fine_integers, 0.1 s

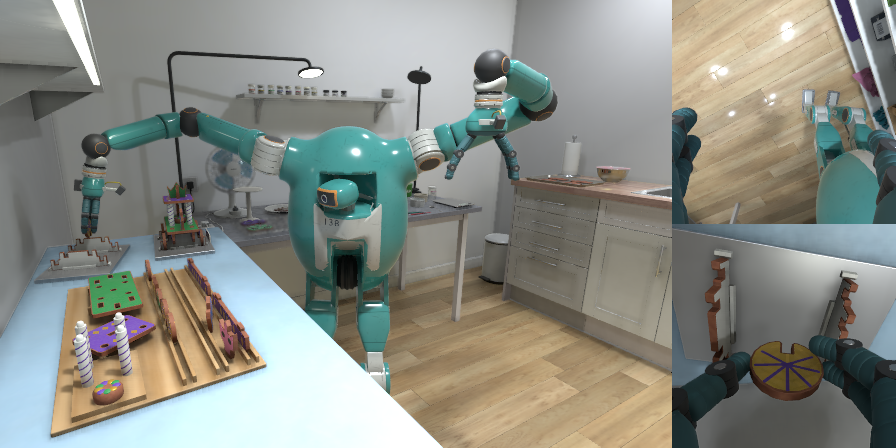R 141 -763 119, 7 -19 -98, 87 50 -3, 48, tips 0 -33 145, 12 27 146, -12 36 147. L 316 314 299, 0 0 -100, 0 -100 0, 126, tips 0 75 145, 12 -74 147, -12 -74 147. Base. Camera 1250 3 414, -97 -3 -25, -3 100 0
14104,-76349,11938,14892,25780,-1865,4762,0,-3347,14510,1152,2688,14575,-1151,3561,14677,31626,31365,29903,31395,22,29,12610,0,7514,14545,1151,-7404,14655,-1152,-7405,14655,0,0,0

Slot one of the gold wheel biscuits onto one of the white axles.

11492,-80844,11639,14865,25760,-1949,3293,0,-2675,14397,1151,2712,14586,-1151,2563,14553,31659,31339,29897,31400,21,29,12610,0,7514,14545,1151,-7404,14655,-1152,-7405,14655,5,1,3
